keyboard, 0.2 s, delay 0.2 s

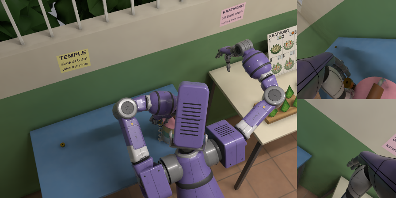R 397 1207 1205, 0 100 0, -40 0 92, 96, tips 15 -12 123, 21 106 124, 4 106 125, -13 107 122. L 33 1318 881, 0 100 0, 100 0 -8, 32, tips 15 -23 124, 24 -70 125, 7 -70 125, -10 -40 66. Base. Camera 1502, -2 79 62, 100 2 0

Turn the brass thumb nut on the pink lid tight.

L> e4 x14 thumb 0 -2 0 index 0 3 0 middle 0 3 0
